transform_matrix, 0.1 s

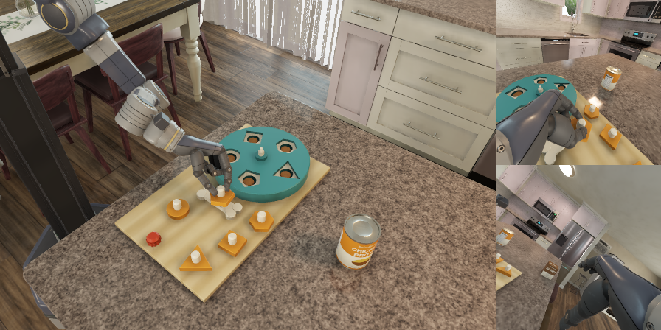R 484 -101 238, 65 17 -74, 72 19 67, 96, tips 15 -12 123, 21 106 124, 4 106 125, -13 107 122, -28 104 102. L 594 284 97, 68 -12 -72, -17 -99 0, 5, tips 15 -31 124, 16 -59 125, 6 -44 68, -9 -40 59, -21 -40 54. Base. Camera 1063 -6 720, -55 43 -71, 62 79 0
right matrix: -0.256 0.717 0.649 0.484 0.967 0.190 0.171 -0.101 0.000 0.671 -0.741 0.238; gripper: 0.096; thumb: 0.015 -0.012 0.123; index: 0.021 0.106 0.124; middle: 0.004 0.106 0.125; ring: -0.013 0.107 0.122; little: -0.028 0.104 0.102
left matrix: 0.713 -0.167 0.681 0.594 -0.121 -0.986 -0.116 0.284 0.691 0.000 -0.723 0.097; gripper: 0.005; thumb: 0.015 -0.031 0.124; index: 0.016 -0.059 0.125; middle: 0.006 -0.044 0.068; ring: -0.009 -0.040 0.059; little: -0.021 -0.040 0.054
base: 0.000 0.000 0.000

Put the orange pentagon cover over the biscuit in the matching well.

right matrix: -0.256 0.716 0.649 0.484 0.967 0.190 0.171 -0.101 -0.001 0.671 -0.741 0.238
left matrix: 0.723 -0.011 0.690 0.587 -0.007 -1.000 -0.008 0.318 0.690 0.001 -0.723 0.097; gripper: 0.000; thumb: 0.016 -0.042 0.121; index: 0.017 -0.049 0.122; middle: 0.006 -0.044 0.065; ring: -0.009 -0.041 0.057; little: -0.021 -0.041 0.052
